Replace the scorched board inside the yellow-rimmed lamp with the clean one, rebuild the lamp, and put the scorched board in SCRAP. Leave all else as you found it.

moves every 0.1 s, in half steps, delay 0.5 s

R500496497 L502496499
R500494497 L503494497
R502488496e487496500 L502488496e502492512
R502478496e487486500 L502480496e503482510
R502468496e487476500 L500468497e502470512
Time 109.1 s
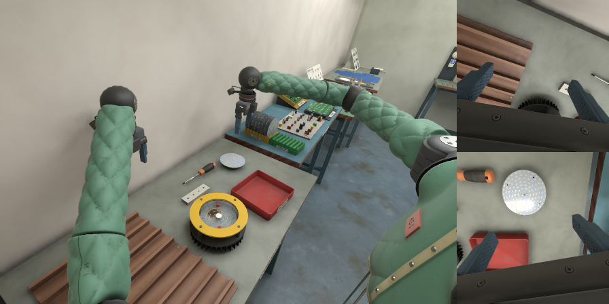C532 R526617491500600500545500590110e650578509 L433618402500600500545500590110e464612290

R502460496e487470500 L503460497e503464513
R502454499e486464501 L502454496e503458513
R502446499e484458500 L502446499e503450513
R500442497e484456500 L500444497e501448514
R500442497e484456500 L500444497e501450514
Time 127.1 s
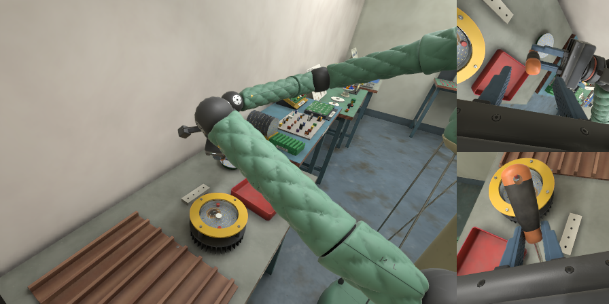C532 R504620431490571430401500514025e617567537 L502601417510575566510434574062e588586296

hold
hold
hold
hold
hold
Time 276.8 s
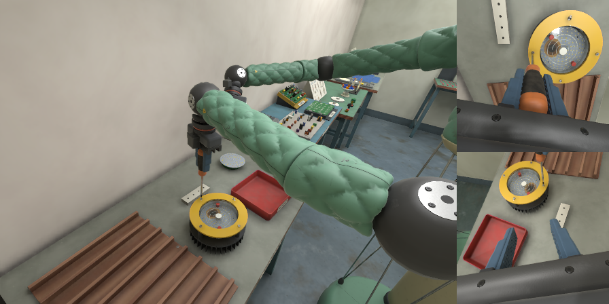C532 R506601451490571430401500514050e625556549 L489611404500600500562500421027e567550303

L503502497500394500500
L503502497500392500500
L503502497500394500500e506524526
L503502497500394500500
L503502497500392500500
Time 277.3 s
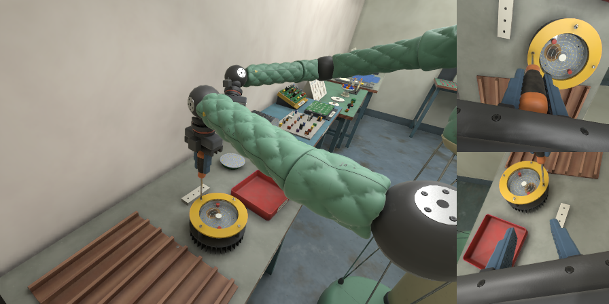C532 R507601451490571430401500514050e625556549 L489613404500600500586500448027e568553303

L503502497501394502500
L505502496501392502500
L503502497503392500500e510528528
L503502497502394499500
L503502497500394500500
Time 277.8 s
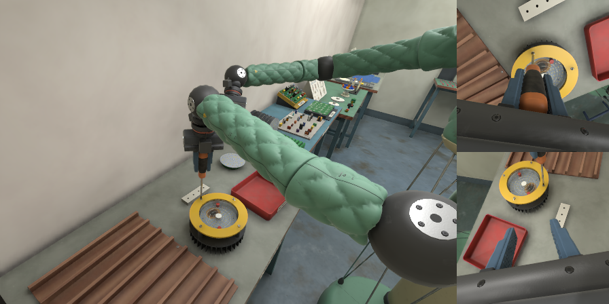C532 R506601451490571430401500514050e624556549 L489612404500600500592500540027e570560305

L503502497500392500500
L503502497500392500500e511528535
L503502497501392502500
L505502496501392502500
L503502497501394502500e513528538
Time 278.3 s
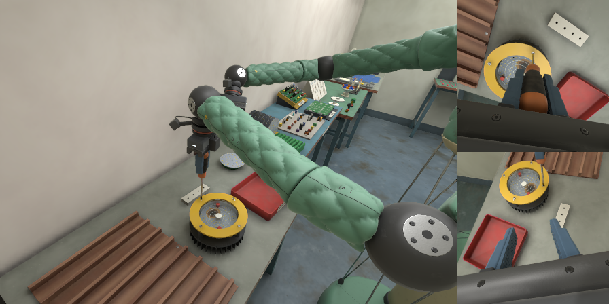C532 R506601451490571430401500514050e624556549 L489612403500600500520500598027e574568308

L503502497500392500500
L503502497502392499500
L503502497501394502500
L503502497500394500500e514524543
L503502497500394500500
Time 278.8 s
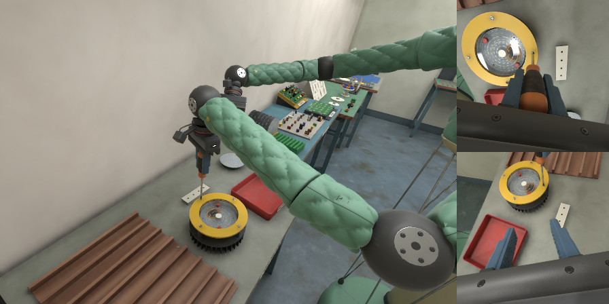C532 R506601451490571430401500514050e624556549 L489612403500600500431500572027e578576313

L503502497500392500500
L505502496501400502500
L504502499500434500500
L504502499500474500500
hold
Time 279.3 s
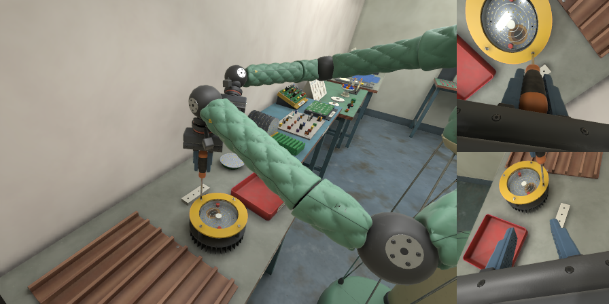C532 R507601451490571430401500514050e624556549 L489612403500600500401500485027e582584321

hold
L503498497
L503494497
L504490499
L504484499
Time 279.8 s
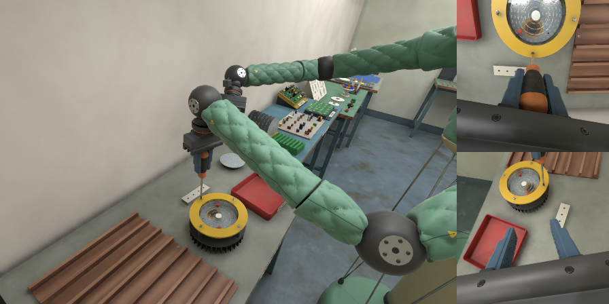C532 R507601451490571430401500514050e624556549 L489612403500600500426500433027e586589327

L504478499
L504476499501502502500
L505470506507508502500
L510466515514516504500
L513480523518522506500
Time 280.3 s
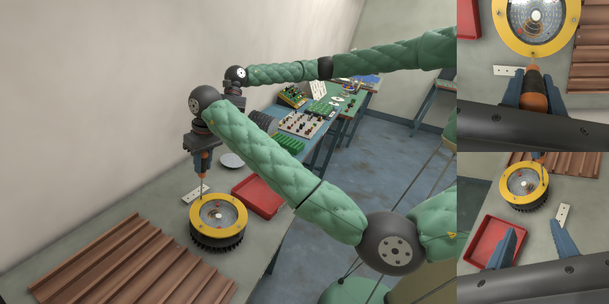C532 R506601451490571430401500514050e624556549 L489612403500600500426500433027e586589327

L516500526521526506500
L515510529523528507500
L515512529523528507500
L517512527523526507500e512514498
L518510529523526507500
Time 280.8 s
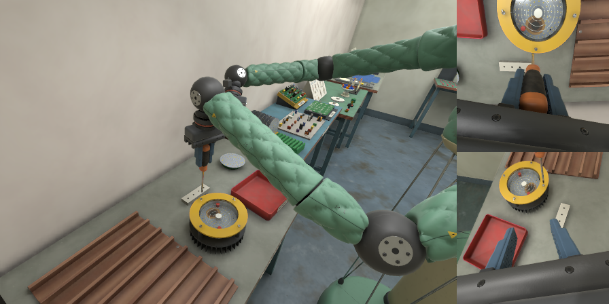C532 R506601451490571430401500514050e624556549 L490605406498600506421502439027e586590326

L517508527523528507500
L519510526522528508500
L519510526522528508500
L519510526523526507500
L520510528523526507500
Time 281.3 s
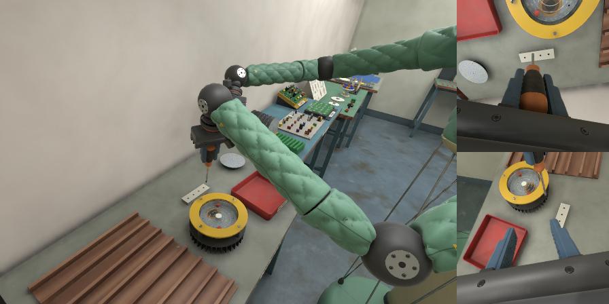C532 R506601451490571430401500514050e624557549 L494609414496596527408507461027e592596324

L519508526523528507500
L520508528523528507500
L519508526522526508500
L520508528522526508500
L520508525522532511500
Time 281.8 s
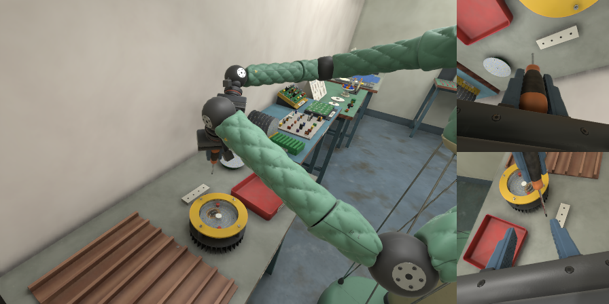C532 R506601451490571430401500514050e624557549 L498612421499589547401506487027e597602324

L514504514518550532500
L505498503513568554500
L500494497512576565500
L502496496511580568500e471470477
L502496496511578568500
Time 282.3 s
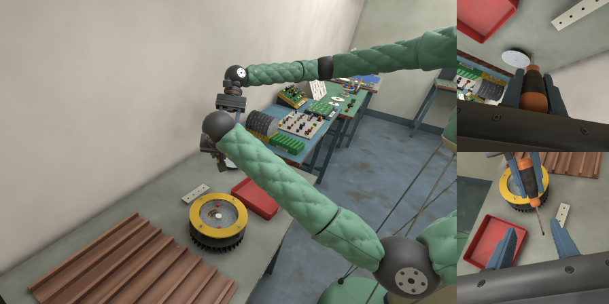C532 R506601451490571430401500514050e624557549 L502615429507578563401499512027e601605326

R502500493 L503494497511580571500
R498522476 L503496497511580571500
R496540457 L502496499510572564500
R497532464 L500496497507546541500
L502498496503518516500
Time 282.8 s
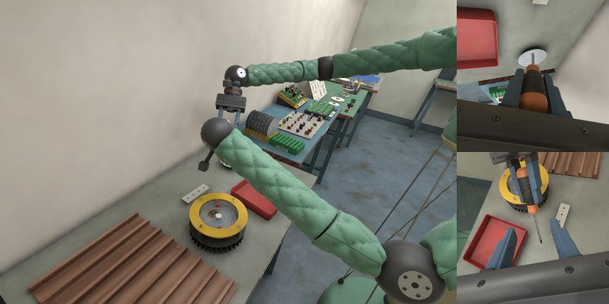C532 R506601451490571430401500514050e624556549 L503616431509575566439452563027e597601318

hold
hold
R503496497
hold
hold
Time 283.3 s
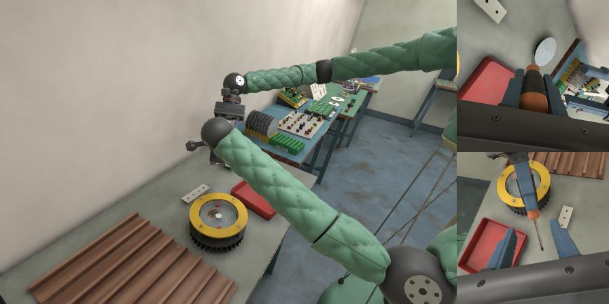C532 R505607445490571430401500514050e622560545 L503616430509575566510433574027e594599314

R501498494
R502498496
hold
hold
hold
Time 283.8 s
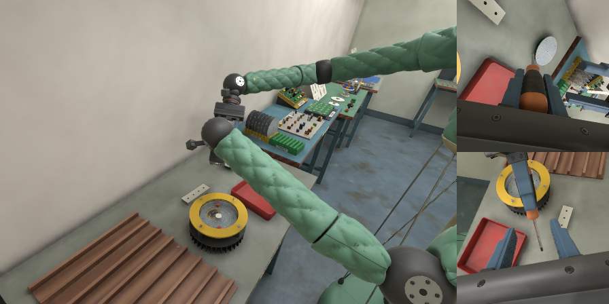C532 R505607445490571430401500514050e622560545 L503616431509575566510434574027e595599314

R499522473
R495546450
R495554440
R494544451502502499500
R497532464
